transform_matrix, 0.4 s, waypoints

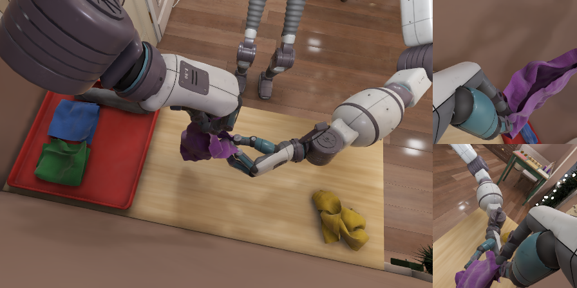R 812 -207 371, -1 0 -100, -10 100 0, 0, tips 17 52 152, 30 63 154, 4 58 153. L 782 -152 155, -38 -92 -9, -93 38 1, 0, tips 20 -51 154, 31 -64 155, 7 -62 154. Base. Camera 980 -177 765, -29 -1 -96, -14 99 3
right matrix: -0.995 -0.096 -0.005 0.812 -0.096 0.995 -0.003 -0.207 0.006 -0.003 -1.000 0.371; gripper: 0.000; thumb: 0.017 0.052 0.152; index: 0.030 0.063 0.154; middle: 0.004 0.058 0.153
left matrix: -0.027 -0.926 -0.377 0.782 -0.091 0.378 -0.921 -0.152 0.995 0.009 -0.094 0.155; gripper: 0.000; thumb: 0.020 -0.051 0.154; index: 0.031 -0.064 0.155; middle: 0.007 -0.062 0.154
base: 0.000 0.000 0.000

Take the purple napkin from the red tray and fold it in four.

right matrix: -0.994 0.106 -0.006 0.800 0.106 0.994 0.001 -0.242 0.007 0.000 -1.000 0.346; thumb: 0.026 0.083 0.137; index: 0.029 0.042 0.143; middle: 0.007 0.049 0.149
left matrix: -0.148 -0.953 -0.264 0.779 -0.501 0.302 -0.811 -0.075 0.853 0.012 -0.522 0.221; thumb: 0.026 -0.089 0.136; index: 0.028 -0.037 0.143; middle: 0.006 -0.051 0.148
